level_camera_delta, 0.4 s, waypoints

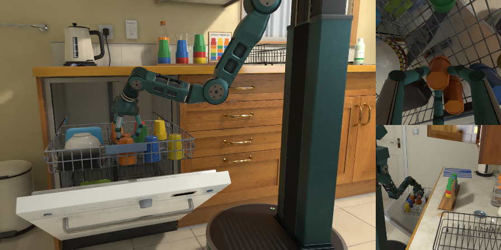R -243 246 1048, -10 99 9, 73 14 -67, 45, tips 0 -30 152, 26 15 152, -28 16 152. Base. Camera 890, 0 19 98, 100 1 0

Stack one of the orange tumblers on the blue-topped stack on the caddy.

R500448500500500500484t500510496i486492494m512492495 B500500500
